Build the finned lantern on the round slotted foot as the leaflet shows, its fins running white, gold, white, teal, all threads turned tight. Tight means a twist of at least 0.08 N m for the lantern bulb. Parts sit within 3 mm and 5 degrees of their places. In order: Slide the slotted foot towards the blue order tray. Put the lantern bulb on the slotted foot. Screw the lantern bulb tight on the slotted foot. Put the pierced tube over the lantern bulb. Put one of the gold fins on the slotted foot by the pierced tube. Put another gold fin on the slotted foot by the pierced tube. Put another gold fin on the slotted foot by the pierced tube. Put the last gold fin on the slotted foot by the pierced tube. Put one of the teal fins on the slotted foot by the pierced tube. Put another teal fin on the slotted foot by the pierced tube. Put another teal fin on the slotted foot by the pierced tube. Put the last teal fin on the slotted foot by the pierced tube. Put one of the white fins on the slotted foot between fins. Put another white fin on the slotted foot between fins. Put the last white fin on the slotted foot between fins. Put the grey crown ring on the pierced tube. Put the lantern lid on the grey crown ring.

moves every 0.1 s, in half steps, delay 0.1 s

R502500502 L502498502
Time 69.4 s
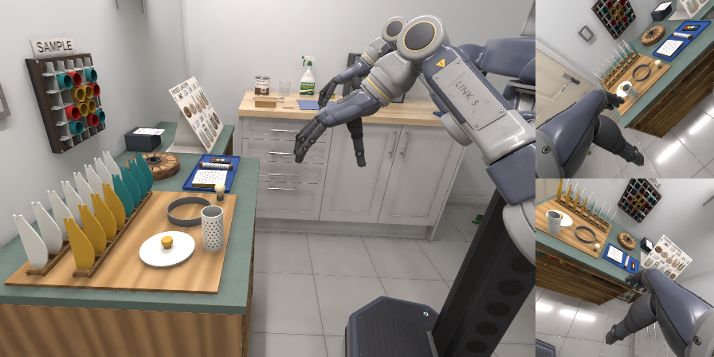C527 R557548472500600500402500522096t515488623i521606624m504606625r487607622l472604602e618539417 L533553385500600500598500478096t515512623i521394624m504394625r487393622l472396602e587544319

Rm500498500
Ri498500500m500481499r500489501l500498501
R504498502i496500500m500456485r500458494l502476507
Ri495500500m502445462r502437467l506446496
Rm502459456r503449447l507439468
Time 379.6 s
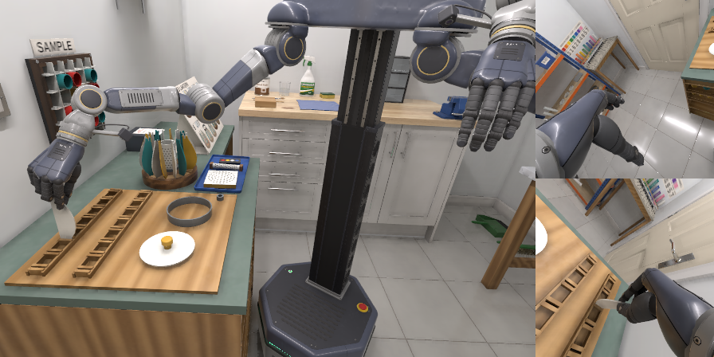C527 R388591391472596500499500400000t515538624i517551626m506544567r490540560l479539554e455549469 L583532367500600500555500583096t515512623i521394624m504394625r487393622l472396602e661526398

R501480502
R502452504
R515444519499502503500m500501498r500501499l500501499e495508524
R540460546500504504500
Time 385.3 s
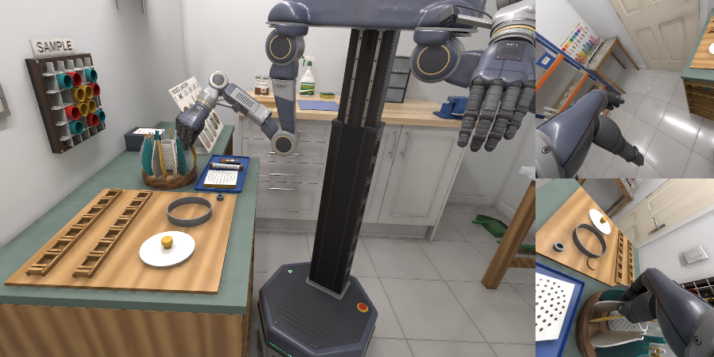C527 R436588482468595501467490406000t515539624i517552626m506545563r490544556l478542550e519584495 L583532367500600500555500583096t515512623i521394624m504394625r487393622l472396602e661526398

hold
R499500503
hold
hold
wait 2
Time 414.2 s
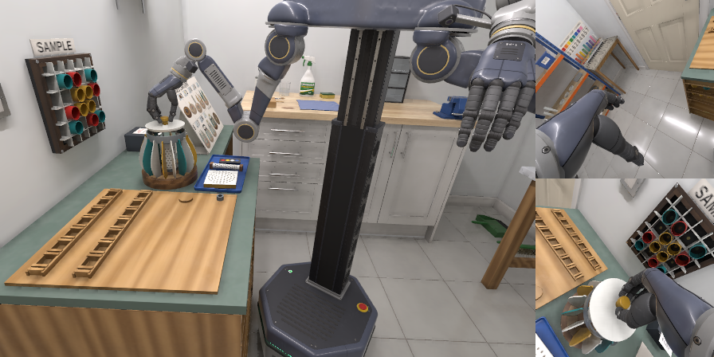C527 R418567487500600501407501462018t515530624i522563625m504563625r488558622l472560610e484577510 L583532367500600500555500583096t515512623i521394624m504394625r487393622l472396602e661526398

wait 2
R503500501
hold
R501498502498500501500
R501498502
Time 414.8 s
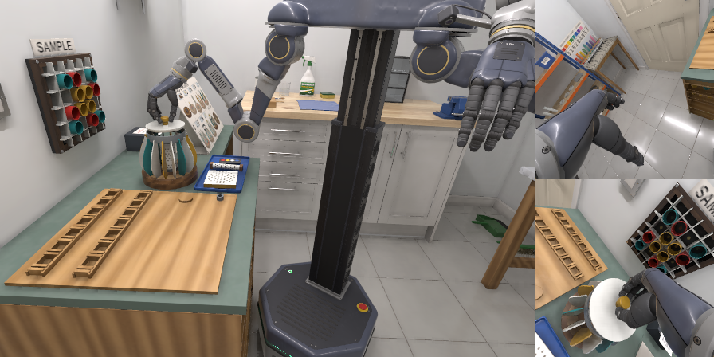C527 R418567487500600500407500462018t515530624i522563625m504563625r488558622l472560610e484577510 L583532367500600500555500583096t515512623i521394624m504394625r487393622l472396602e661526398

hold
R501502502
R501506502
R501508502m501492496
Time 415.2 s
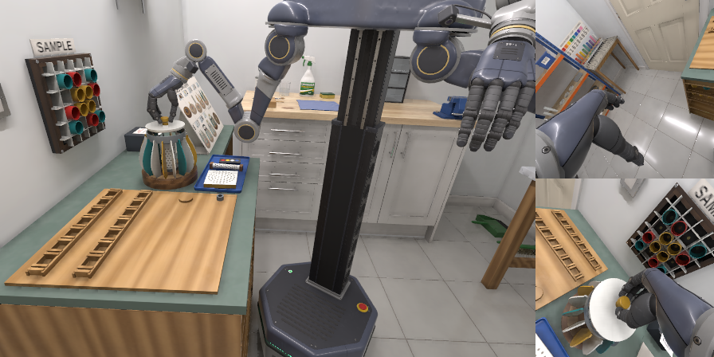C527 R418568487500600500407500462018t515530624i522563625m504563625r488558622l472560610e485578510 L583532367500600500555500583096t515512623i521394624m504394625r487393622l472396602e661526398

R501508502
R501508502
R501508502
R501508502
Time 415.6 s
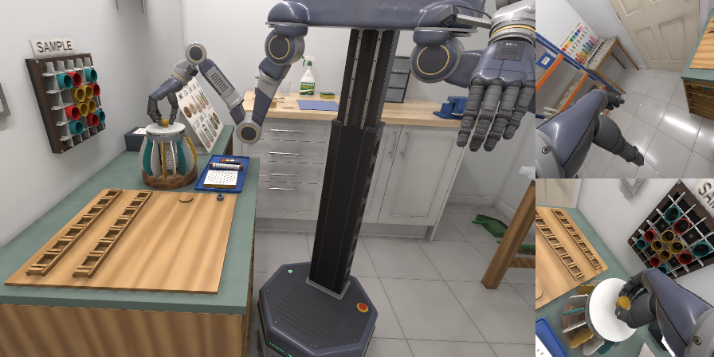C527 R418570487500600500407500462018t515530624i522563625m505563625r488558622l472560610e487578509 L583532367500600500555500583096t515512623i521394624m504394625r487393622l472396602e661526398

R501508502
R501508502
R501508502
R502506504
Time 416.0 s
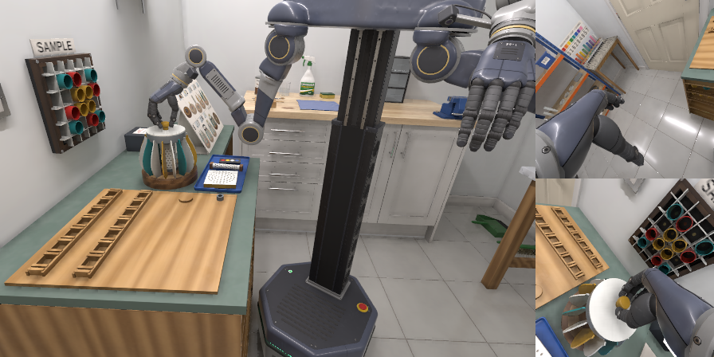C527 R418572487500600500407500462018t515530624i522563625m505563625r488558622l472560610e489579509 L583532367500600500555500583096t515512623i521394624m504394625r487393622l472396602e661526398

hold
R501498502
hold
hold
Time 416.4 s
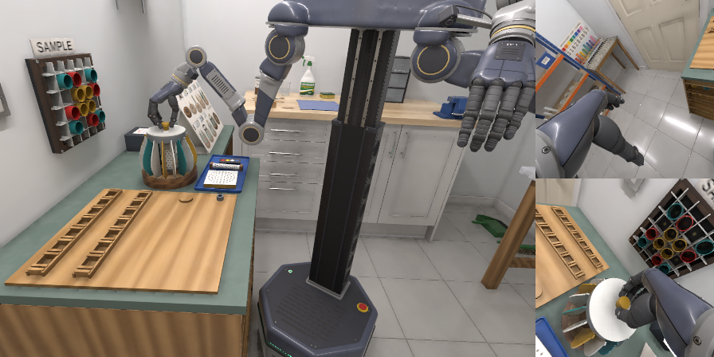C527 R418572487500600500407500462018t515530624i522563625m505563625r488558622l472560610e489579509 L583532367500600500555500583096t515512623i521394624m504394625r487393622l472396602e661526398

hold
hold
hold
hold
R501500502t501508498i499496499m500496499
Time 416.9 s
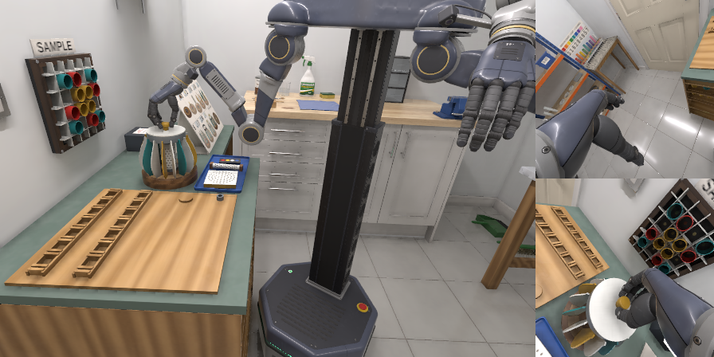C527 R418572487500600500407500462019t515529624i521563625m504563625r488558622l472560610e489579509 L583532367500600500555500583096t515512623i521394624m504394625r487393622l472396602e661526398

Rt500499500i500499500m500499500
Rt500499500i500502500m500502500r500502500l500502500
Rt500498500i500503500m500503500r500503500l500503500
Rt500497500i500504500m500504500r500505500l500505500
Rt500492500i500508500m500508500r500512500l500511500
Rt500486500i500514500m500514500r500518500l501518500
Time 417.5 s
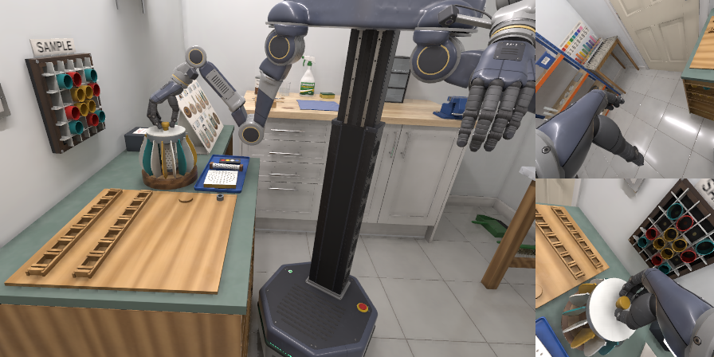C527 R418572487500600500407500462026t515526624i521567625m504567625r488562622l472564610e489579509 L583532367500600500555500583096t515512623i521394624m504394625r487393622l472396602e661526398

hold
Ri500508500m500508500r500511500l501511499
Rr500505500
R501498502
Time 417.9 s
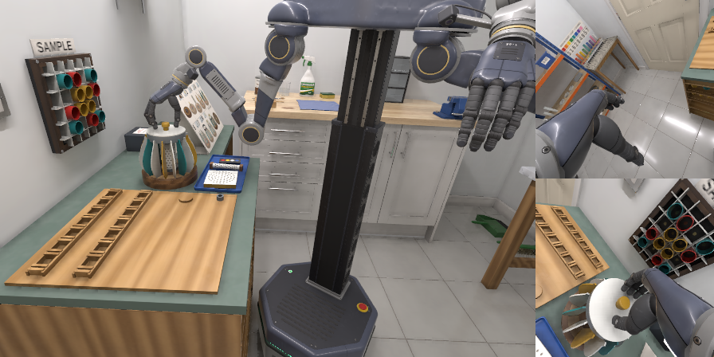C527 R418572487500600500407500462052t515513624i522580625m504580625r488580622l473582609e489579509 L583532367500600500555500583096t515512623i521394624m504394625r487393622l472396602e661526398

hold
hold
hold
R501484502
R503460501
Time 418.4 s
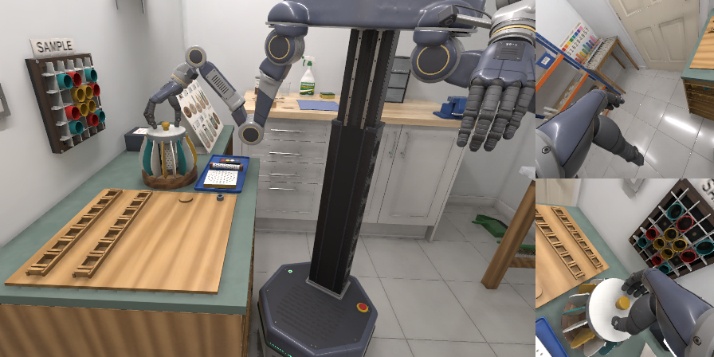C527 R418570487500600500407500462053t515513624i522581625m504581625r488581622l473584609e487579509 L583532367500600500555500583096t515512623i521394624m504394625r487393622l472396602e661526398

R511448484
R529452457
R542464433
R549478423
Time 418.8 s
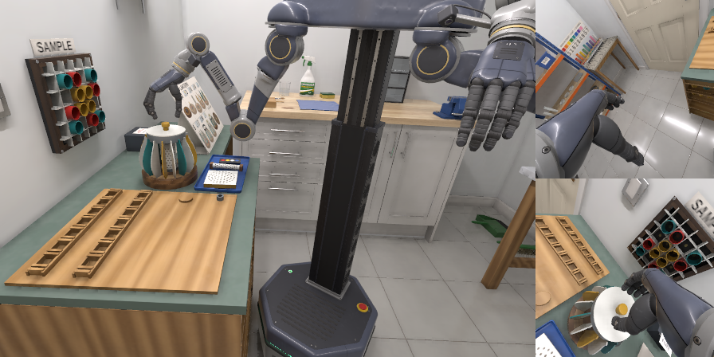C527 R423561478500600500407500463053t515513624i522581625m504581625r488582622l473584609e480575508 L583532367500600500555500583096t515512623i521394624m504394625r487393622l472396602e661526398

R550484421e479490492
R548484422e459472527
R547484424e438452547
R548486426e423434543
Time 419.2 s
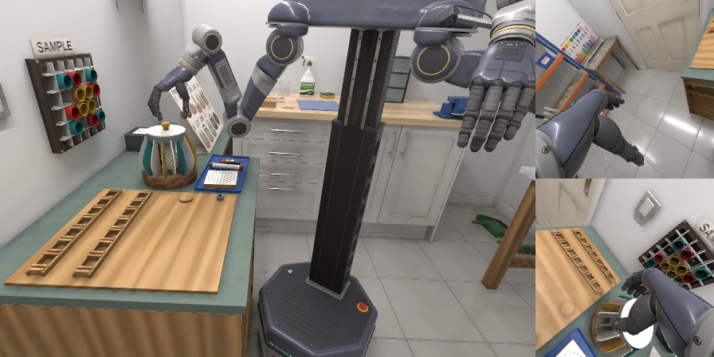C527 R434557460500600501407500462053t515513624i522581625m504581625r488582622l473584609e471569512 L583532367500600500555500583096t515512623i521394624m504394625r487393622l472396602e661526398

R547488429e419424525
R542488433e425424503
R535490445e440436489
R526492460e459452486
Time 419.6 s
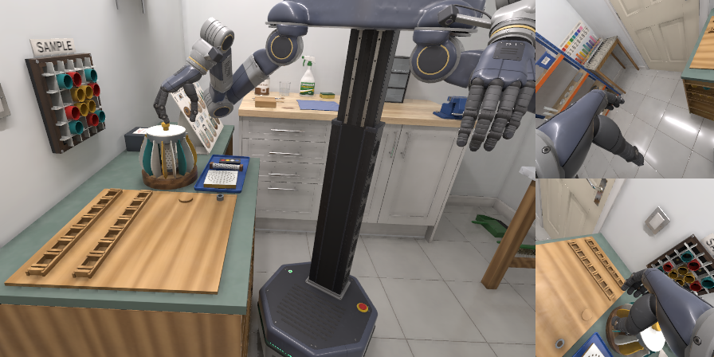C527 R443555445500600501407500463053t515513624i522581625m504581625r488582622l473584609e455554513 L583532367500600500555500583096t515512623i521394624m504394625r487393622l472396602e661526398

R516494477e477472488
Re491490495
hold
hold
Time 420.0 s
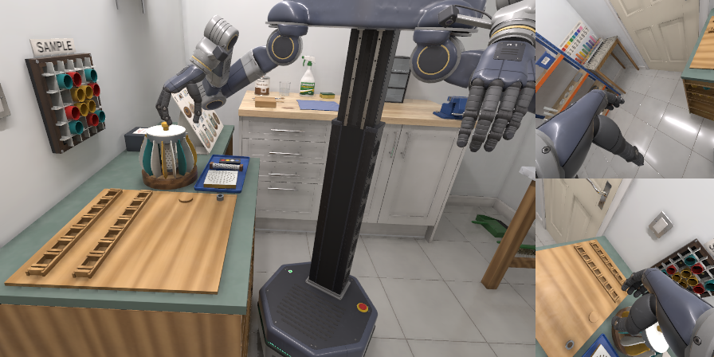C527 R445554442500600500407500463053t515513624i522581625m504581625r488582622l473584609e452550512 L583532367500600500555500583096t515512623i521394624m504394625r487393622l472396602e661526398

hold
hold
hold
hold
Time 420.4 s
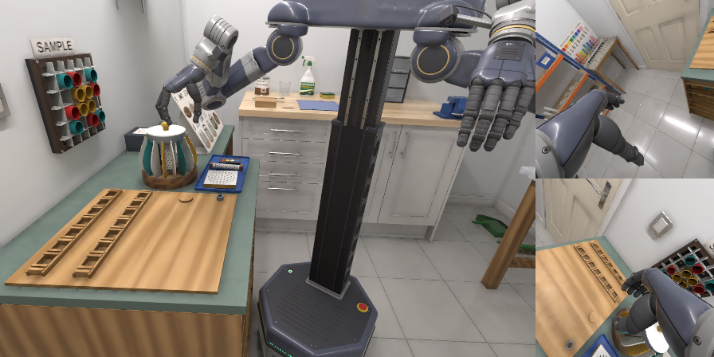C527 R445554442500600500407500462053t515513624i522581625m504581625r488582622l473584609e452550512 L583532367500600500555500583096t515512623i521394624m504394625r487393622l472396602e661526398

hold
hold
hold
hold
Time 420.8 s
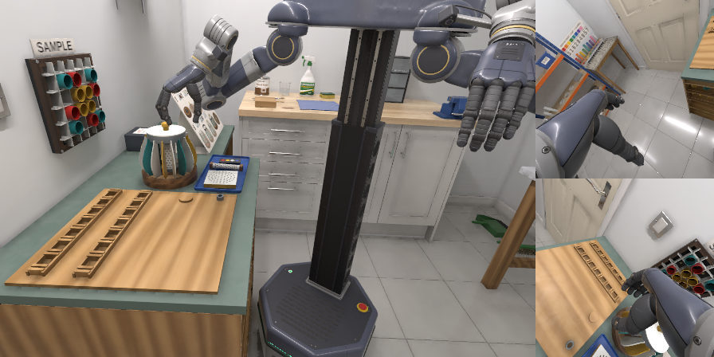C527 R445554442500600500407500462053t515513624i522581625m504581625r488582622l473584609e452550512 L583532367500600500555500583096t515512623i521394624m504394625r487393622l472396602e661526398

done
